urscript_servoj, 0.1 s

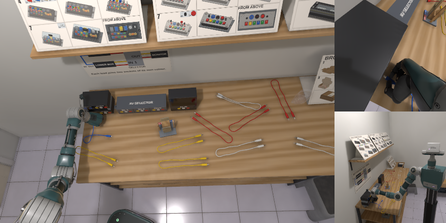R joints 30 16 71 71 -34 -84 91, 341 -641 25, 47 -3 -88, -83 -36 -43, 1, tips 19 34 107, 19 55 108, 7 45 63, -10 43 56, -22 42 51. Torso joints 856. Base. Camera -389 -351 1276, 24 -35 -91, -92 -37 -10
servoj([0.5177, 0.2819, 1.2357, 1.2338, -0.5939, -1.4665, 1.5805])
rq_move(253)
set_thumb([0.019, 0.034, 0.107])
set_index([0.019, 0.055, 0.108])
set_middle([0.007, 0.045, 0.063])
set_ring([-0.010, 0.043, 0.056])
set_little([-0.022, 0.042, 0.051])
set_torso([0.856])
set_base([0.000, 0.000, 0.0000])

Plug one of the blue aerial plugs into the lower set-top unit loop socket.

servoj([0.5169, 0.3004, 1.2319, 1.2123, -0.5816, -1.4705, 1.5470])
rq_move(255)
set_thumb([0.020, 0.039, 0.105])
set_index([0.020, 0.050, 0.105])
set_middle([0.007, 0.044, 0.063])
set_ring([-0.011, 0.042, 0.056])
set_little([-0.021, 0.042, 0.051])
